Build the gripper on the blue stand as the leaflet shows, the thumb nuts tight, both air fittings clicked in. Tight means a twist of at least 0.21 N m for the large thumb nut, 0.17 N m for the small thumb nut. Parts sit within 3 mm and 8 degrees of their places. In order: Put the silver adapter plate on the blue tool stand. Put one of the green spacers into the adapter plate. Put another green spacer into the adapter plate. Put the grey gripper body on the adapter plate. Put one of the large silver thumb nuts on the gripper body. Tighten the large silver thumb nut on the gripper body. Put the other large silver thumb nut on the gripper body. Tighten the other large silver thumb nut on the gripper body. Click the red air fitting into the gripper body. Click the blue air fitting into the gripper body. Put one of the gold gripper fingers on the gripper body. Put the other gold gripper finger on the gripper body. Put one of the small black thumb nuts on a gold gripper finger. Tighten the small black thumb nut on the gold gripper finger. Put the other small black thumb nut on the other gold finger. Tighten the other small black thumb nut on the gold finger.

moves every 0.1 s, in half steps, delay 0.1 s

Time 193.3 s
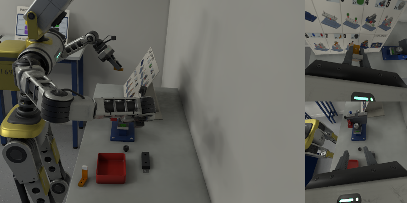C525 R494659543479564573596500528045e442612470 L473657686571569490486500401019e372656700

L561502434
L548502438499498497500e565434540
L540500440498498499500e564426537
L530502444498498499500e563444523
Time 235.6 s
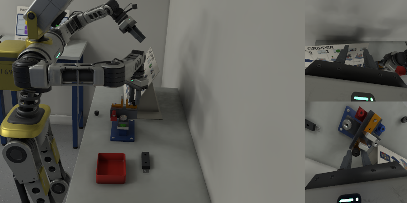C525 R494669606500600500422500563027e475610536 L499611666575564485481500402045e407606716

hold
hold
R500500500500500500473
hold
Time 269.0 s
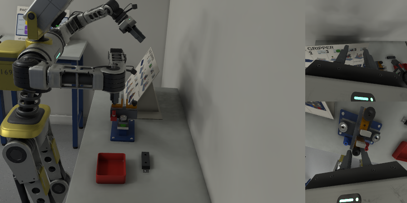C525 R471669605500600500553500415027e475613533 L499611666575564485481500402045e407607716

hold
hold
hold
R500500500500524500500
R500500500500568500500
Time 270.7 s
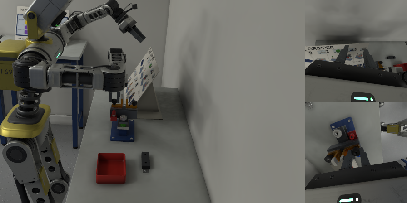C525 R471669605500600500403500523022e475613533 L499611666575564485481500402045e407606716

R498500499500610500500e502498501
R498500499500610500500
R498498499502612501500
R498498499502612501500e502498501
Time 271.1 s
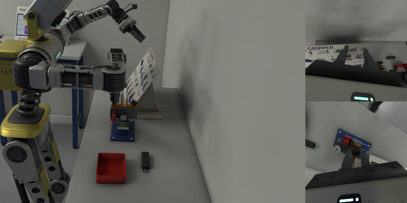C525 R471669605501600500442500581022e475613533 L499611666575564485481500402045e407606716

R498498499500612500500
R497498501500612500500
R497498501502610501500e502498501
R497498501502610501500
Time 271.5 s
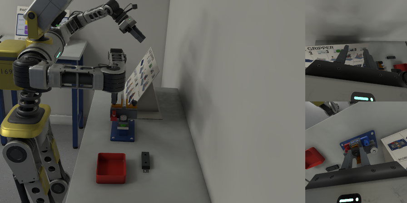C525 R471669605500600500530500595022e475613533 L499611666575564485481500402045e407606716

R499498502500612500500
R499498502500612500500e502500501
R499498502502586501500
R499498502500544500500
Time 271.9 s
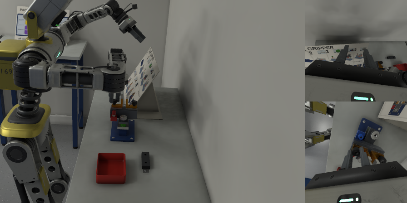C525 R471669605500600500585500553022e475613533 L499611666575564485481500402045e407606716

hold
hold
hold
R499498502500498500510
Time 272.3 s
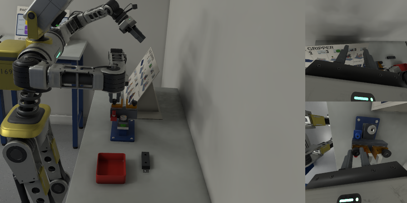C525 R471669605500600500594500535022e475613533 L499611666575564485481500402045e407606716

R499498502500498500505
hold
R500500500500500500500
R500498500500476500500
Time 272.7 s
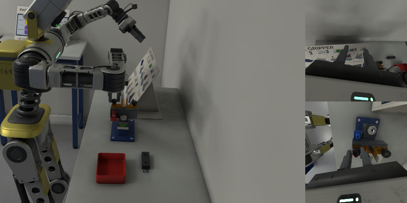C525 R471669605500600500593500535027e475613533 L499611666575564485481500402045e407606716

R500494500500432500500
R500490500500402500503e499492497
R500488500500392500500e500490500
R500490500500390500500e500494500
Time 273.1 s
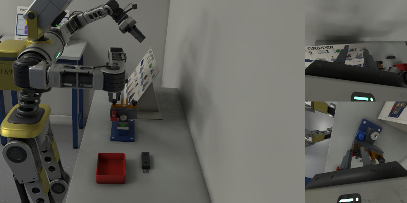C525 R471668605500600500571500570030e475612533 L499611666575564485481500402045e407607716

R500496500500390500500e500498500
R500500500500390500500
R500500500500390500500
R500500500500390500500
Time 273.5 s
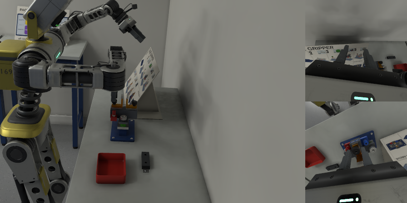C525 R471667605500600500498500600030e475612533 L499611666575564485481500402045e407606716

R500500500500390500500
R500500500500390500500e500498500
R500500500500390500500
R500500500500390500500
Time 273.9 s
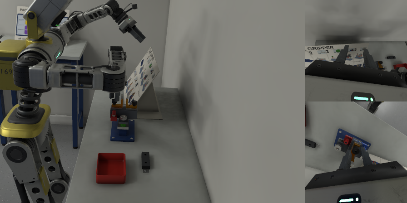C525 R471666605500600500420500560030e475612533 L499611666575564485481500402045e407606716

R500500500500390500500
R501500498498390499500
R501500498498390499500e502496501
R500500500500390500500
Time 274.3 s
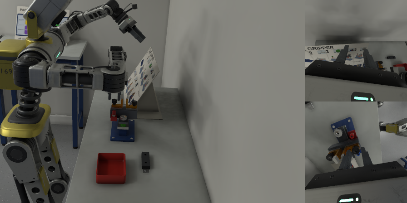C525 R471667605500600500401500483030e475613533 L499611666575564485481500402045e407606716

R500500500500390500500
R500500500500390500500
R500500500500390500500
R500500500500390500500e502496501
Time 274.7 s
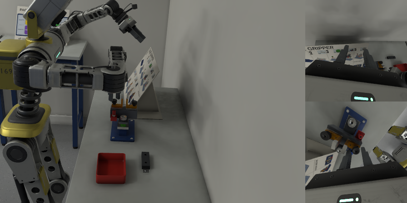C525 R471667605500600500436500423030e475613533 L499611666575564485481500402045e407606716

R500500500500390500500
R500502500500390500497
R500508500500390500500
R500512500500390500500
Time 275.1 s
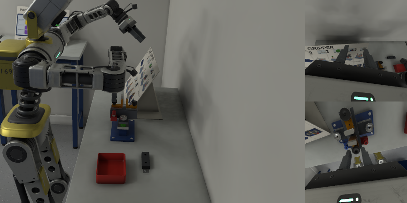C525 R471667605500600500511500401028e475613533 L499611666575564485481500402045e407606716

R500512500500390500500e501498498
R500508500500390500500
R502504501500390500500
R499500502500414500500
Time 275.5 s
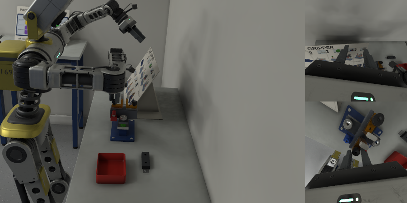C525 R471669605500600500585500448027e475614533 L499611666575564485481500402045e407607716

R500500500500456500500
R500500500
hold
hold
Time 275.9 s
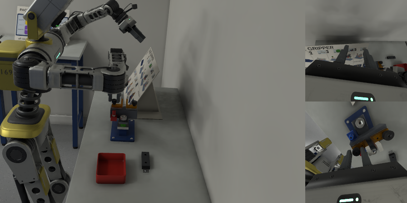C525 R471669605500600500597500475027e475614533 L499611666575564485481500402045e407607716

R500500500502502501473
hold
R500500500500500500500
hold
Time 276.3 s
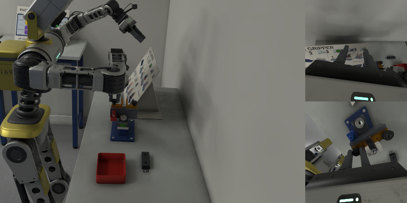C525 R471669605500600500597500475022e475614533 L499611666575564485481500402045e407607716

R500500500500524500500
R500500500500566500500
R500500500500598500500e500498500
R500500500500608500500
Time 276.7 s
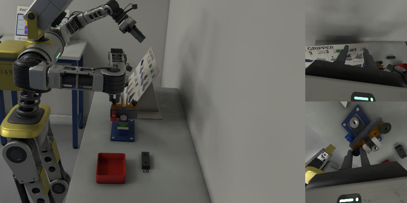C525 R471669605500600500584500446022e475615533 L499611666575564485481500402045e407607716

R500500500500608500500
R500500500500610500500
R500500500500610500500e501494503
R500500500500610500500
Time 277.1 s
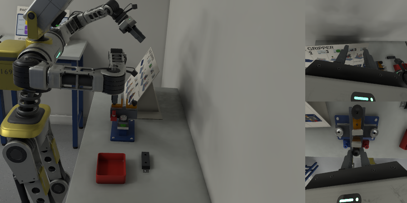C525 R471669605500600500520500402022e475615533 L499611666575564485481500402045e407606716

R500500500500608500500
R500500500500608500500
R500500500500610500500
R500500500500610500500
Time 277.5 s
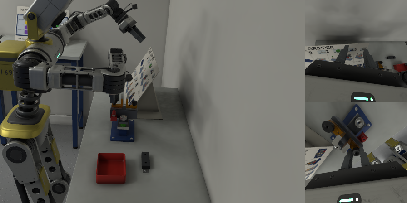C525 R471669605500600500435500424022e475615533 L499611666575564485481500402045e407607716

R500500500500610500500e500498500
R500500500500610500500
R500500500500610500500
R500500500500608500500
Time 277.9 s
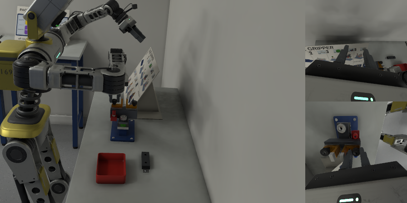C525 R471669605500600500401500484022e475615533 L499611666575564485481500402045e407607716

R500500500500608500500e500500500
R500500500500610500500
R500500500500610500500
R500500500500610500500e500500500
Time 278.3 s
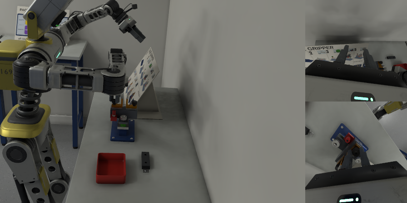C525 R471669605500600500420500560022e475615533 L499611666575564485481500402045e407606716

R500500500500610500500
R500500500500608500500
R500500500500608500500e500500500
R500500500500610500500
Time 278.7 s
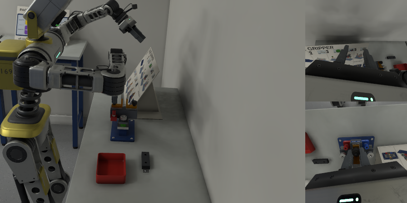C525 R471669605500600500487500599022e475616533 L499611666575564485481500402045e407606716

R500500500500610500500
R500500500500610500500e500502500
R500500500500610500500
R500500500500610500500e501498503
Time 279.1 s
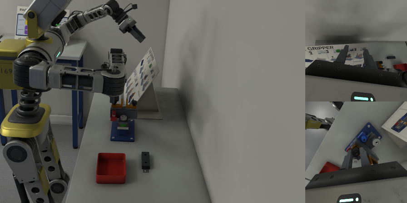C525 R471669605500600500563500578022e475616533 L499611666575564485481500402045e407606716

R500500500500584500500
R500500500500542500500
hold
hold
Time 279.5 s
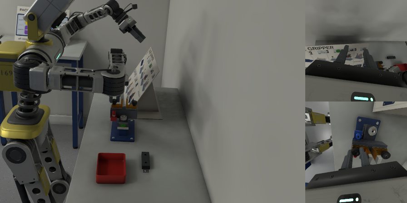C525 R471669605500600500592500539022e475616533 L499611666575564485481500402045e408607716

hold
R500500500500500500510
R500500500500500500505
R500500500
hold
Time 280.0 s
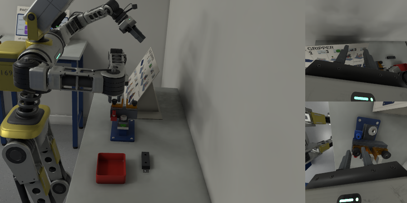C525 R471669605500600500592500539027e475616533 L499611666575564485481500402045e408607716

R500498500500476500500
R500494500500434500500
R500488500500402500503
R500488500500392500500e500486500
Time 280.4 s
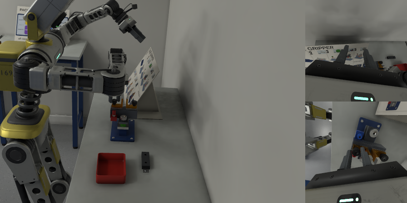C525 R471669605500600500581500558027e475616533 L499611666575564485481500402045e408607716

R500490500500390500500
R500496500500390500500
R500500500500392500500
R500500500500392500500
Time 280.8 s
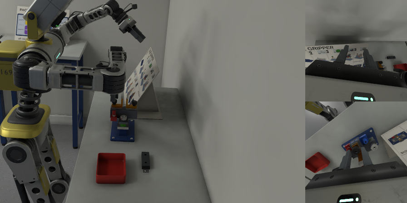C525 R471667605500600500505500600030e475615533 L499611666575564485481500402045e407607716

R500500500500390500500
R500500500500390500500e500496500
R500500500500392500500
R500500500500392500500
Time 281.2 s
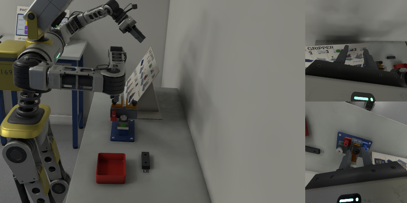C525 R471667605500600500439500579030e475615533 L499611666575564485481500402045e407607716

R500500500500390500500
R500500500500390500500
R500500500500392500500e501492503
R500500500500392500500
